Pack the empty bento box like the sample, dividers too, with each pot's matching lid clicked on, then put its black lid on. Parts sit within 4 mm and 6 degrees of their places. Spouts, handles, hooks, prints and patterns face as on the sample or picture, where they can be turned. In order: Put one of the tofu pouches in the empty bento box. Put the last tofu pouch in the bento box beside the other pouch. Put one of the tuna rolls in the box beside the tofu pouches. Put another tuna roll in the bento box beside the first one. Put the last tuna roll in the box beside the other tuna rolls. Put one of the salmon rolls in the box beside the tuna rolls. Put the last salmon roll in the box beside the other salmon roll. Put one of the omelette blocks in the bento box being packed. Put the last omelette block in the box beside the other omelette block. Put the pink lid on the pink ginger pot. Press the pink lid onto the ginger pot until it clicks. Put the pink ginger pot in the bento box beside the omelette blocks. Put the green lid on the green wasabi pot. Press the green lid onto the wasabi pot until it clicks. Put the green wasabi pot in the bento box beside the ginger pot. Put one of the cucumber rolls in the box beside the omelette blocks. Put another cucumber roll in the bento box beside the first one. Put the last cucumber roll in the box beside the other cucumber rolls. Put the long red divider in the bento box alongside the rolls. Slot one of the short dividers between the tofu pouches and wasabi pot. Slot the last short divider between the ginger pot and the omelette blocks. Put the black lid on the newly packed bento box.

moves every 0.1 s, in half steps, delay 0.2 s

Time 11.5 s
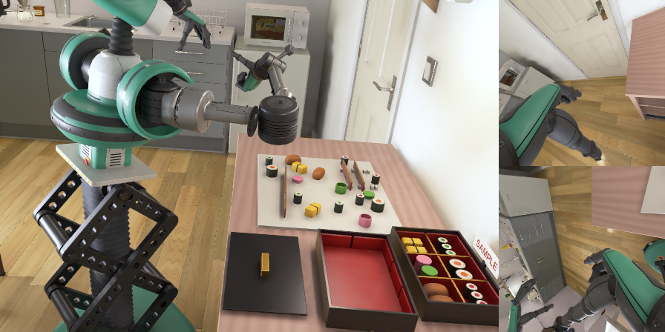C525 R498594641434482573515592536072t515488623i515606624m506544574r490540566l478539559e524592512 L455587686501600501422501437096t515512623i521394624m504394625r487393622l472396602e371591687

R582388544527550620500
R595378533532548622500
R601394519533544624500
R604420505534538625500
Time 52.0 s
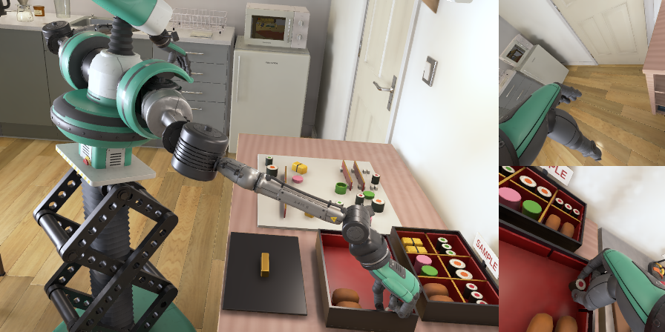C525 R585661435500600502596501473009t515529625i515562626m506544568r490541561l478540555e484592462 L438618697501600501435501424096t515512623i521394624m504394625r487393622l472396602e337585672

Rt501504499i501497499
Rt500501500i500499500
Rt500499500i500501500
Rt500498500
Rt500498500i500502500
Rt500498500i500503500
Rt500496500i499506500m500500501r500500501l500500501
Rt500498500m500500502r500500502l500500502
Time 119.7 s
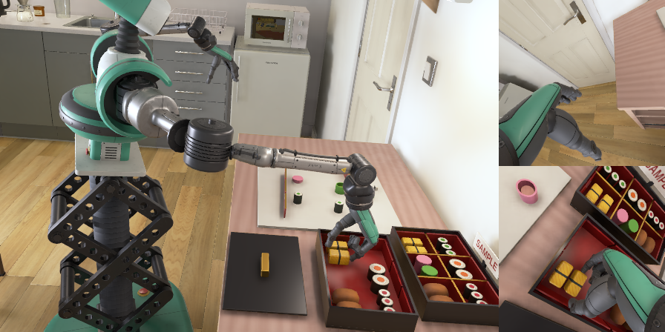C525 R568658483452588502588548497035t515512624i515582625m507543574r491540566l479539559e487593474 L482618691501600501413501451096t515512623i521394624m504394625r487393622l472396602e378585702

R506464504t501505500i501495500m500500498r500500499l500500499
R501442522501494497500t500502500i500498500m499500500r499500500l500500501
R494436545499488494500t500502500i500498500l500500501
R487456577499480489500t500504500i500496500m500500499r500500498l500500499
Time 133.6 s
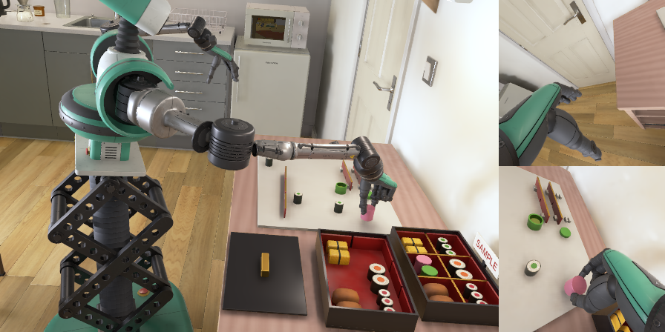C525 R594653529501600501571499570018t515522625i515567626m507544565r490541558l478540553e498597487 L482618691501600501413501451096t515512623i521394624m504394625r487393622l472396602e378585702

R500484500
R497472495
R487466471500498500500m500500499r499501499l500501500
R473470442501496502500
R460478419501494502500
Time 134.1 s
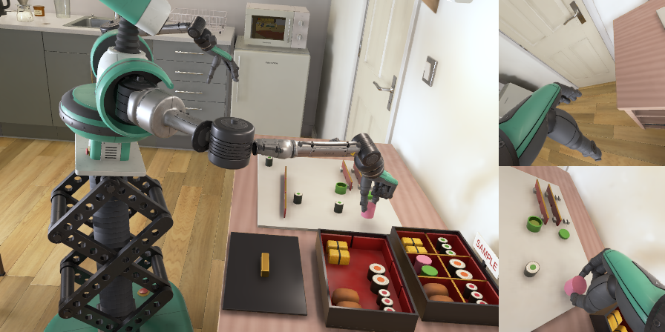C525 R594651529501600501571499570019t515523625i515568626m507545563r490542557l478541551e498596487 L482618691501600501413501451096t515512623i521394624m504394625r487393622l472396602e378585702

R455486408501492502500
R454490405501490502500
R456490404501490502500
R456490404501492502500
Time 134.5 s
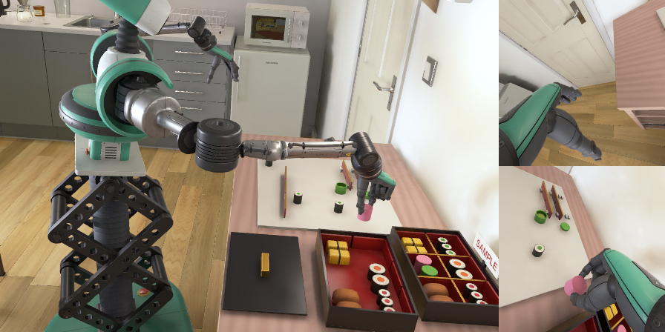C525 R587646513501600501569499573019t515523625i515568626m507545562r489543556l478542551e490595477 L482618691501600501413501451096t515512623i521394624m504394625r487393622l472396602e378585702

R456490404501492502500
R453490403501492502500
R454490405501492502500
R457494412501492502500
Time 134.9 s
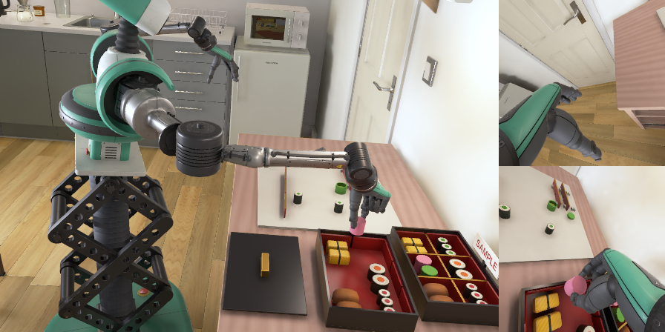C525 R578644493500600501564499577019t515523625i515568626m507545562r489543556l478542551e482594470 L482618691501600501413501451096t515512623i521394624m504394625r487393622l472396602e378585702

R462500423501492502500
R475508446
R485512467
R494510487
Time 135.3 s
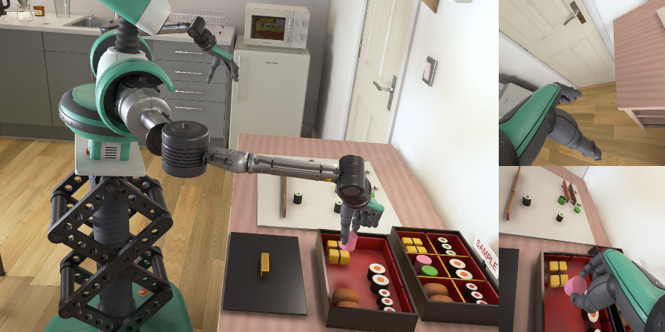C525 R569643475499600502559499581019t515523625i515568626m507545562r489543556l478542551e476593466 L482618691501600501413501451096t515512623i521394624m504394625r487393622l472396602e378585702

R498504496
hold
hold
R500518500498498501500
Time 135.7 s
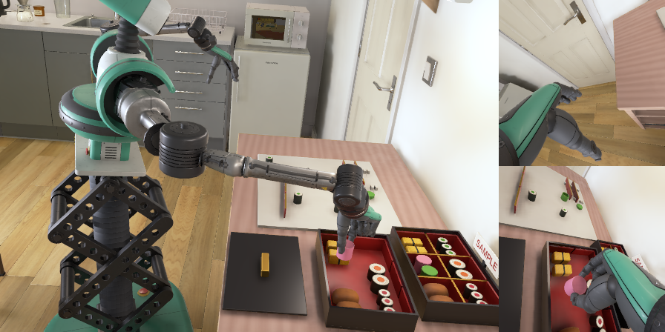C525 R567645470499600502559499581019t515523625i515568626m507545562r489543556l478542551e475593465 L482618691501600501413501451096t515512623i521394624m504394625r487393622l472396602e378585702

R501538502496498502500
R501556502
R500560500
R500548500
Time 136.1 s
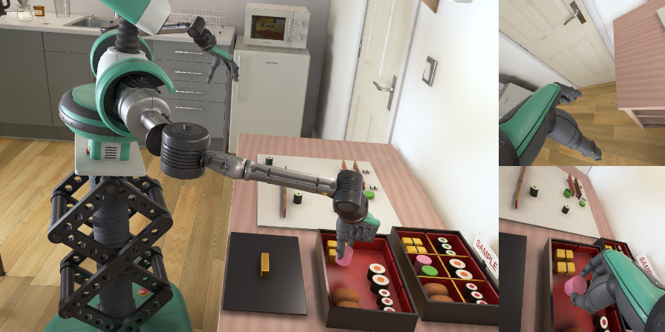C525 R567650470498600501558501581019t515523625i515568626m507545562r489543556l478542551e476594466 L482618691501600501413501451096t515512623i521394624m504394625r487393622l472396602e378585702

R500530500
R500512500
Rt500510498
hold
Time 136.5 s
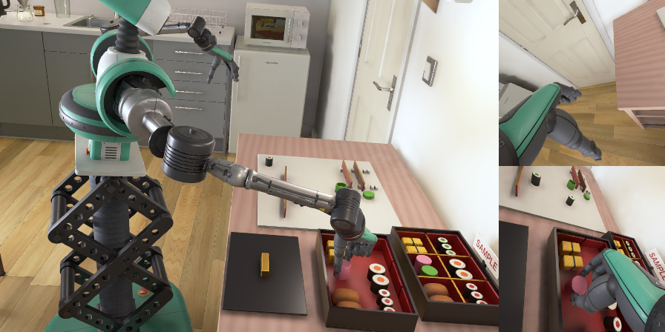C525 R567659470498600501558501581019t515523625i515567626m507545562r489543556l478542551e477596467 L482618691501600501413501451096t515512623i521394624m504394625r487393622l472396602e378585702

hold
Rt500505499i501495499
Rt500501500i500501500
Rt500499500
Rt500499500i500502500
Rt500498500i500502500
Rt500497500i500503500
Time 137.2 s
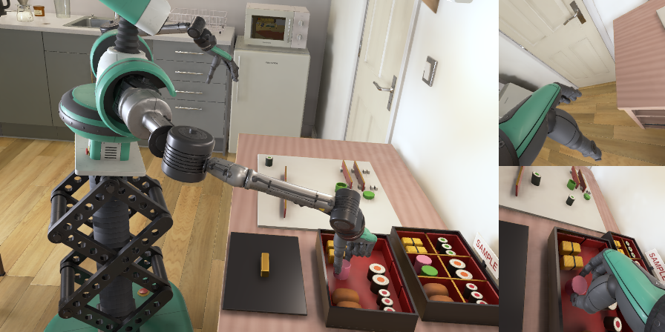C525 R567659470498600500558501581021t515521625i515569626m507545562r489543556l478542551e477596467 L482618691501600501413501451096t515512623i521394624m504394625r487393622l472396602e378585702

Rt500496500i500506500m500499504r500499502l501498502
Rt500498500i500504500m500499506r500498506l500499503
Rt500501500m500500506l501498505
Rm499500506l500499504
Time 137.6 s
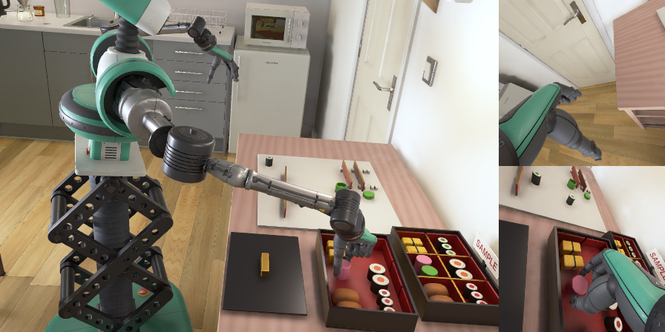C525 R567659470498600500558501581026t515518625i515573626m507545563r490542557l478541551e477596467 L482618691501600501413501451096t515512623i521394624m504394625r487393622l472396602e378585702

R500492500m499500505r500500502l500500502
R500476500m500499504r500500502l500500502
R504460514500504500500m500500502
R514452540499510498500m500500502r500500502l501500502
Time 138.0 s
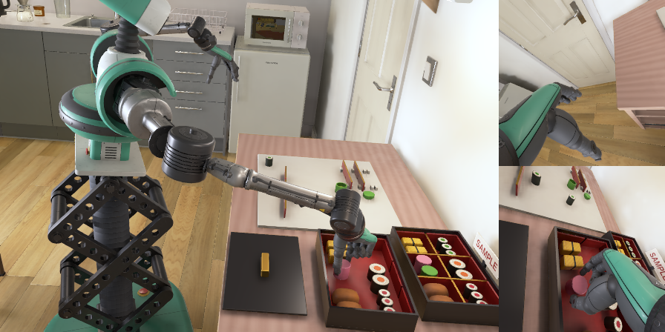C525 R567659470498600500558501581026t515519625i515575626m506544572r490541562l478540556e477596467 L482618691501600501413501451096t515512623i521394624m504394625r487393622l472396602e378585702

R527462569499518498500r500500502
R535482590500524500500l501500501
R541498602500526500500e515496509
R541504604500526500500l500499501e522496514
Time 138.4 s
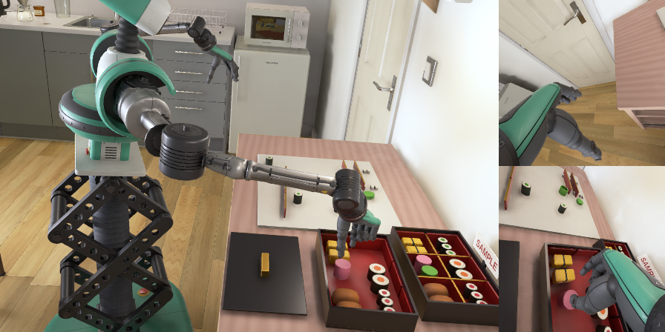C525 R570650478499600500564500577025t515519625i515575626m506543574r490541565l478540559e476594466 L482618691501600501413501451096t515512623i521394624m504394625r487393622l472396602e378585702

R542502606501526497500
R540504605501528497500
R540502605499528498500
R540502605500528500500
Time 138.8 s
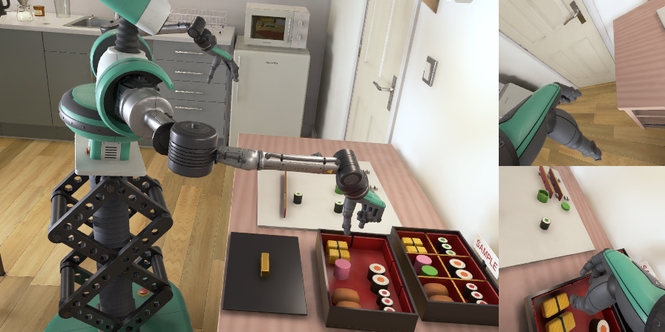C525 R579651499499600501577501564025t515519625i515575626m506543574r490541566l478539560e480594469 L482618691501600501413501451096t515512623i521394624m504394625r487393622l472396602e378585702

R540504605500528500500
R541504604501528497500
R541502604501528497500
R540502605499528498500e556496569
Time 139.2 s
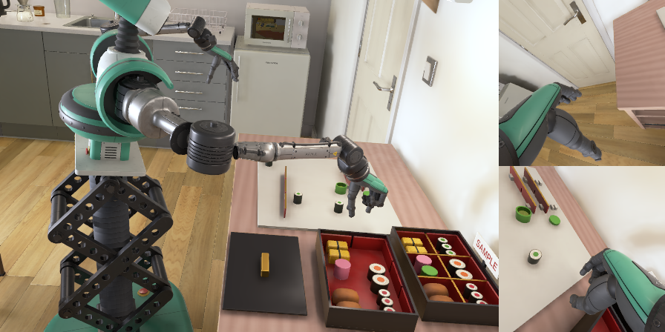C525 R587651522499600501588501547025t515519625i515575626m506543574r490541566l478539560e489595476 L482618691501600501413501451096t515512623i521394624m504394625r487393622l472396602e378585702

R540502605499528498500
R541502604499528498500
R540502601500526500500
R537502595500524500500
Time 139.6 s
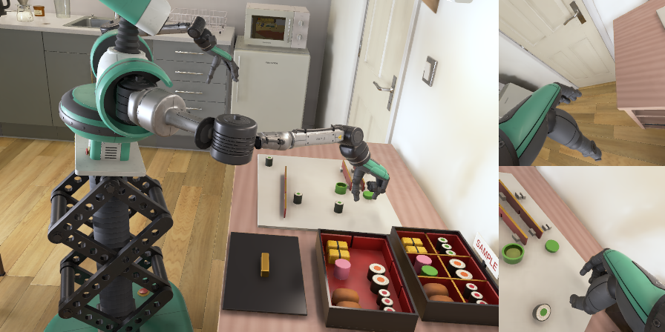C525 R595652544500600501596500529025t515519625i515575626m506543574r490541566l478539560e501595491 L482618691501600501413501451096t515512623i521394624m504394625r487393622l472396602e378585702

R529502577499522498500
R521502554499516498500
R512502530
hold
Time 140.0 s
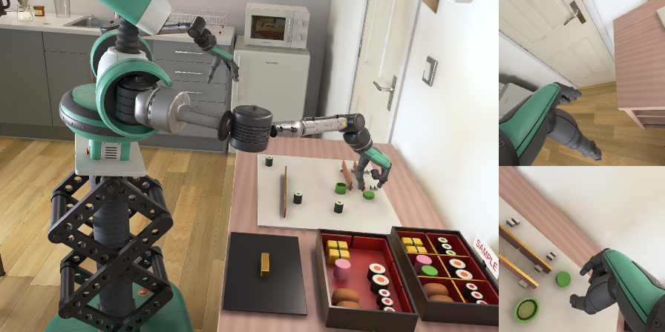C525 R603652564500600501599500512025t515519625i515575626m506543574r490541566l478539560e509596511 L482618691501600501413501451096t515512623i521394624m504394625r487393622l472396602e378585702

R500500500500502500500
hold
hold
R500512500t500497500i500502500
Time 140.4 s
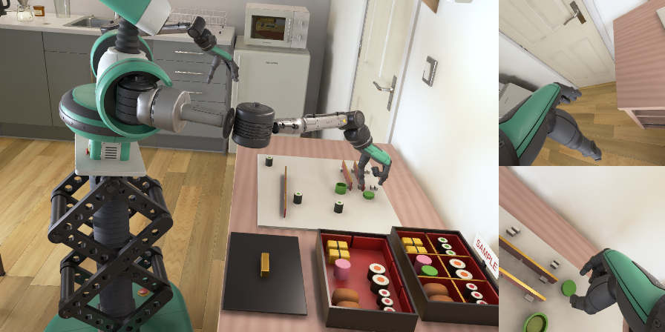C525 R604652567500600500600500508025t515519625i515575626m506543574r490541566l478539560e510597516 L482618691501600501413501451096t515512623i521394624m504394625r487393622l472396602e378585702

R500524500
R499540498
R500544500e496512506
R500540500
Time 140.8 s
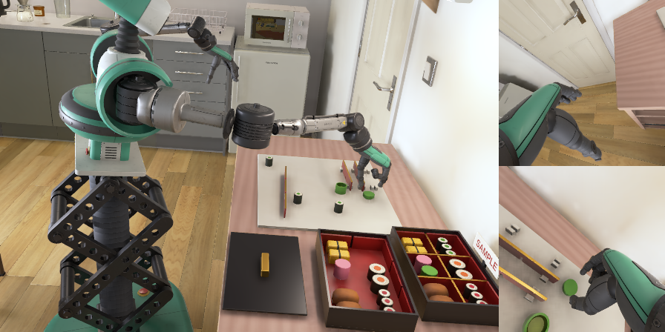C525 R604655567500600500600500508028t515517625i515577626m506543575r490541566l478539560e510598516 L482618691501600501413501451096t515512623i521394624m504394625r487393622l472396602e378585702

R500524500
R499512498
hold
hold
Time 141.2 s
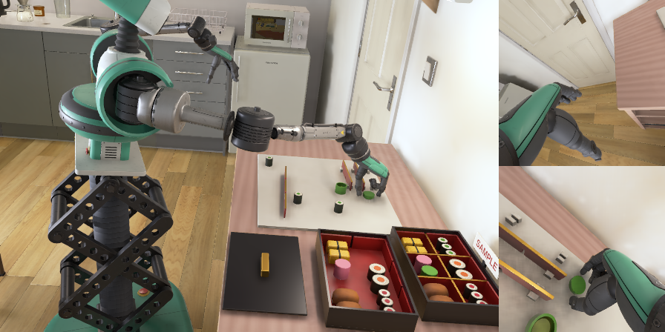C525 R605663567500600500600500508029t515516625i515577626m506543575r490541566l478539560e510600518 L482618691501600501413501451096t515512623i521394624m504394625r487393622l472396602e378585702

Rt500506500i500493500
hold
Rt500506500i500492500
Rt500505500i500492500
R500500500t500505500i500495500
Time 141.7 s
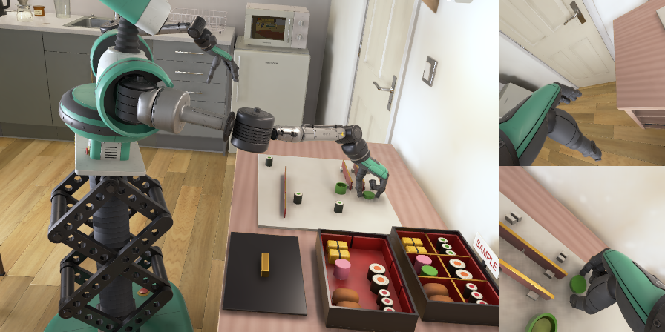C525 R605663567500600500600500508022t515521625i515572626m506543575r490541566l478539560e510600518 L482618691501600501413501451096t515512623i521394624m504394625r487393622l472396602e378585702

Rt501504499i501494498m500500499
Rt501508498i501491497m500500497r500500497l501501498
hold
R498490501t501510498i501491498m500500497r500500497l501501497
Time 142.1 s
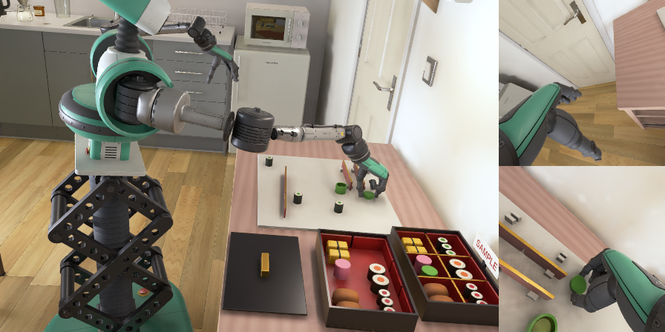C525 R605663567500600500600500508019t515522625i515569626m506543574r490541566l478539560e510600518 L482618691501600501413501451096t515512623i521394624m504394625r487393622l472396602e378585702

R498474501t501509498m500500497r500500497
R485460505502504499500m500500497l500500498
R459454512500510500500m500500497r500500497l500500498
R432462520500516500500
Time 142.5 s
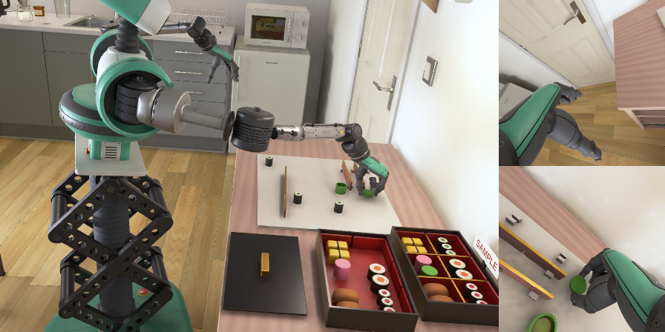C525 R604661567500600500600500508018t515522624i515568625m506544570r490541562l479540556e510600517 L482618691501600501413501451096t515512623i521394624m504394625r487393622l472396602e378585702

R417480525500520500500m500500497r500501498l500501498
R421496523498520501500e491486471
R442502518499514503500
R467502511499508503500m500501499r500501498l500501499
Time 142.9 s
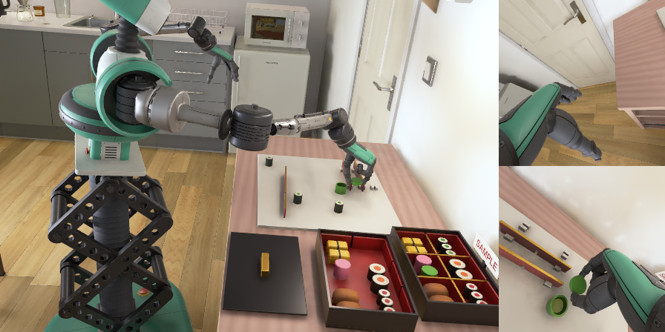C525 R592654571501600501600499498018t515522624i515568625m506544567r490541559l478540554e508596509 L482618691501600501413501451096t515512623i521394624m504394625r487393622l472396602e378585702

R486502504
R496500500
hold
hold
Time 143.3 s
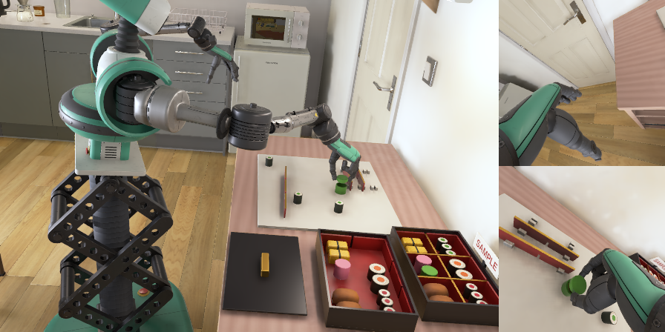C525 R584654574500600500600500491019t515522624i515568625m506544565r490542557l478542553e508594507 L482618691501600501413501451096t515512623i521394624m504394625r487393622l472396602e378585702

R502508499
R504518498503500501500
R502522499
R500516500
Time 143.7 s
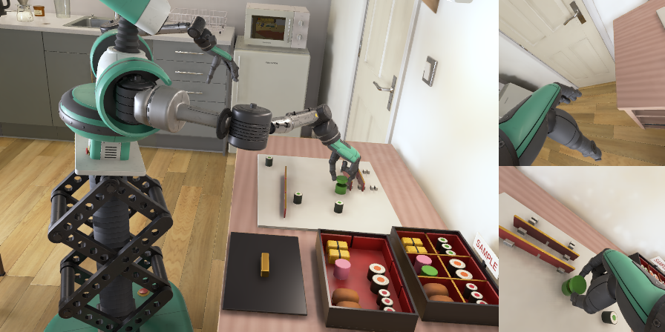C525 R584655573500600500600500491019t515522624i515568625m506545565r490542557l478542552e508595507 L482618691501600501413501451096t515512623i521394624m504394625r487393622l472396602e378585702

hold
R500502500
R500500500
hold
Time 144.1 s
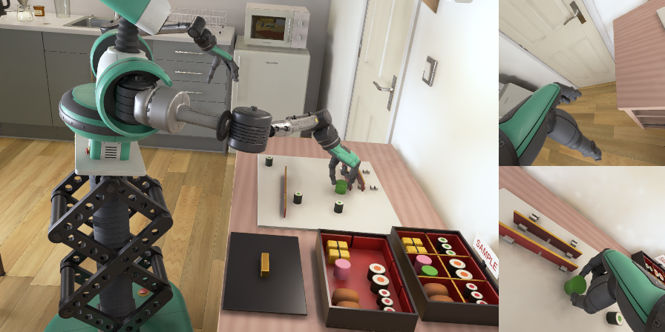C525 R584658573500600501600501491019t515522624i515568625m506545565r490542557l478542552e508596507 L482618691501600501413501451096t515512623i521394624m504394625r487393622l472396602e378585702

Rt500507499i501494499
Rt500502500i500498500
Rt500499500i500501500
Rt500499500i500501500
Rt500498500i500502500
Rt500498500i500502500
Rt500495500i500507500m500500501r500500501l500499501
Rm500499505r500500502l501498503
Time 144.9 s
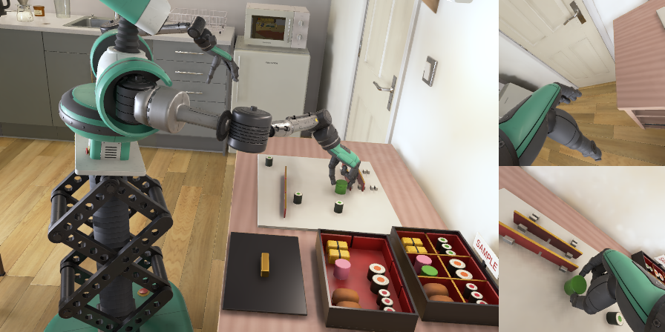C525 R584658573500600501600501491022t515520624i515570626m506545565r490542557l478542552e508596507 L482618691501600501413501451096t515512623i521394624m504394625r487393622l472396602e378585702

Rt500498500m500500506r500498506l500500503
Rm500500506r500499505l501499505
R500496500m500500504
R498484501499500498500m500499503r500500502l501499503
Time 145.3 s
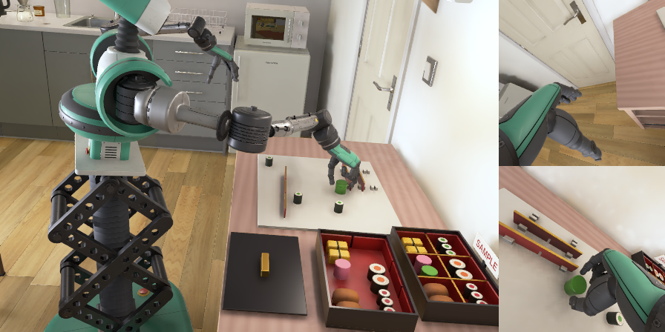C525 R584658573500600501600501491029t515516624i515577626m506544570r490541561l478541555e508596507 L482618691501600501413501451096t515512623i521394624m504394625r487393622l472396602e378585702

R492474502r500500502
R471478504497500495500m500500501r500500502
R454490506498500492500
R460506503499500494500
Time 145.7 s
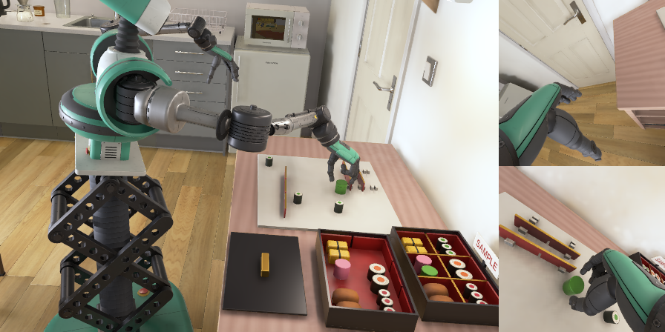C525 R583655574501600501600499491029t515517624i515577626m506543574r490541565l479539559e508595507 L482618691501600501413501451096t515512623i521394624m504394625r487393622l472396602e378585702

R478518501
R494524501500500500500e501502502
R498530501
R497540499
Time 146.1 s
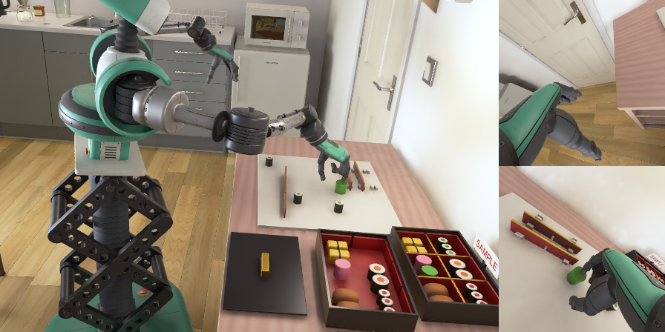C525 R577656574506600500599494491029t515517624i514578626m506543574r490541565l479539559e507596503 L481618691501600501413501451096t515512623i521394624m504394625r487393622l472396602e378585702

R497546499i501498500
R499548498
R499548498i502498501
R498546496i502497501
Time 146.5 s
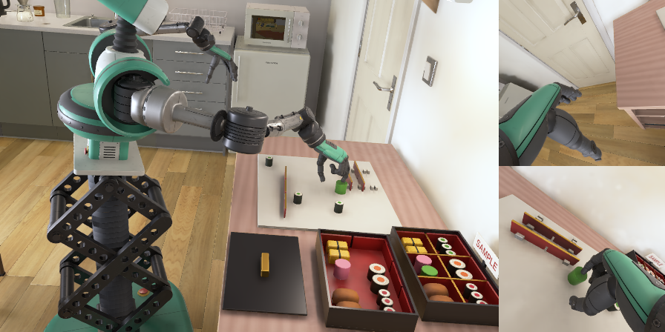C525 R577656575509600501599491490029t515517624i514578625m506543574r490541565l479539559e507596503 L481617691501600501413501451096t515512623i521394624m504394625r487393622l472396602e378585702

R498542496i503498501
R499528498
R499512498i503497502
R499504498
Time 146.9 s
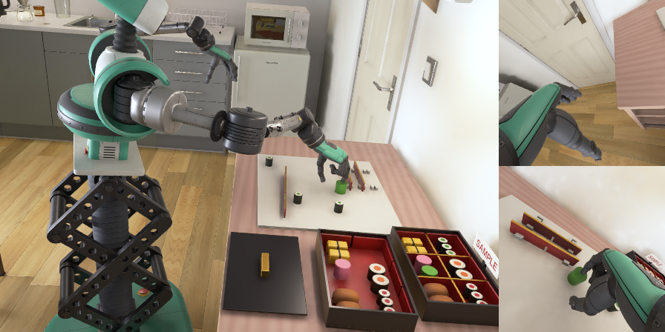C525 R577656574510600501599490490029t515517624i514578624m506543574r490541565l479539559e506596503 L481618691501600501413501451096t515512623i521394624m504394625r487393622l472396602e378585702

R502498499
R514494498500500509500
R530492497500500509500i500498500
R539492498502500508500
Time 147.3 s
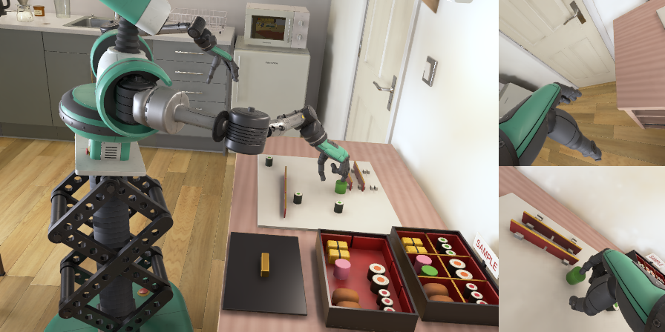C525 R577656574506600500599494491028t515517624i517576626m506544574r490541565l479539559e507595503 L482618691501600501413501451096t515512623i521394624m504394625r487393622l472396602e378585702

R538494496501500506500i498501499
R523496498i498502499
hold
Ri500501500
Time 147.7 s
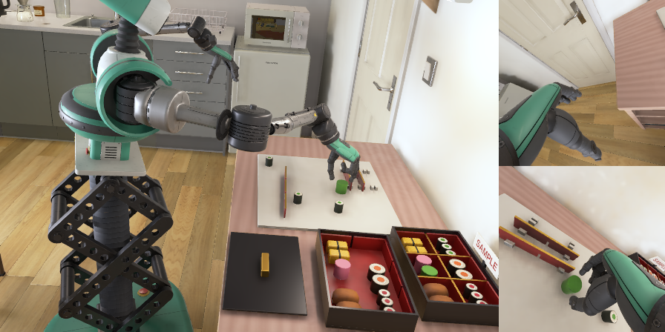C525 R584654574500600500600500490028t515517624i516575626m506544574r490541565l479539559e508595507 L482618691501600501413501451096t515512623i521394624m504394625r487393622l472396602e378585702

hold
R500502500
R501510502
R499520503e502500504
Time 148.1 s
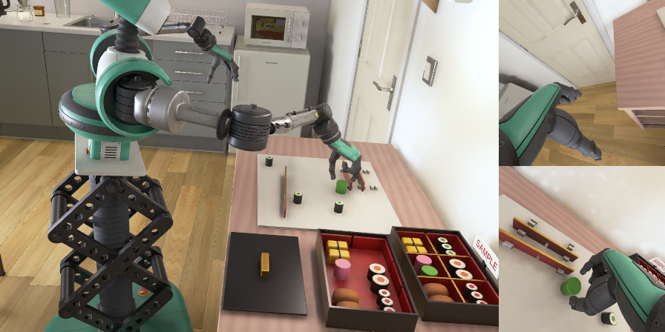C525 R584654574501600500600499491029t515517624i515577625m506544574r490541565l479539559e508595507 L482618691501600501413501451096t515512623i521394624m504394625r487393622l472396602e378585702

R499522503
R499518503
R498510501
hold
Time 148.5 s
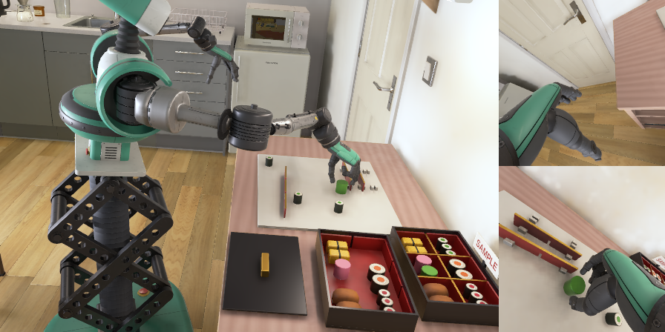C525 R584658574501600500600499490029t515517624i515577625m506544574r490541565l479539559e508595508 L482618691501600501413501451096t515512623i521394624m504394625r487393622l472396602e378585702

hold
R500500500
Rt501503500i500497500
Rt501505500i500495500
Rt500505500i500495500
